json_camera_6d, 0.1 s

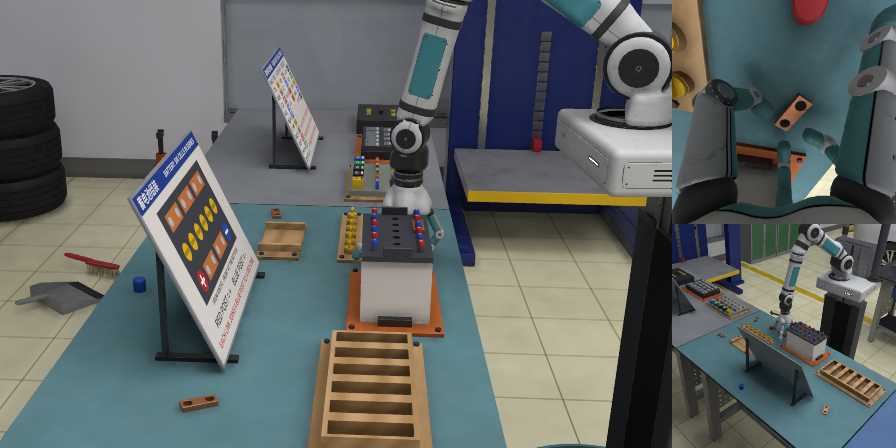R 145 58 1776, -1 94 34, 74 24 -63, 46, tips 0 -31 132, 112 -37 130, 18 25 132, -18 25 133, -113 -37 129. Base. Camera 684, 1 -94 -34
{"arm": {"position": [0.145, 0.058, 1.776], "rotation": [0.678, -0.244, 0.694, 0.735, 0.239, -0.635], "gripper": 0.046, "thumb": [0.000, -0.031, 0.132], "index": [0.112, -0.037, 0.130], "middle": [0.018, 0.025, 0.132], "ring": [-0.018, 0.025, 0.133], "little": [-0.113, -0.037, 0.129]}, "base": [0.000, 0.000, 0.000]}

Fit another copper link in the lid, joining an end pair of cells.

{"arm": {"position": [0.150, 0.063, 1.780], "rotation": [0.671, -0.247, 0.699, 0.741, 0.236, -0.629], "gripper": 0.046, "thumb": [0.000, -0.031, 0.132], "index": [0.114, -0.037, 0.128], "middle": [0.018, 0.025, 0.132], "ring": [-0.018, 0.025, 0.133], "little": [-0.113, -0.037, 0.129]}, "base": [0.000, 0.000, 0.000]}
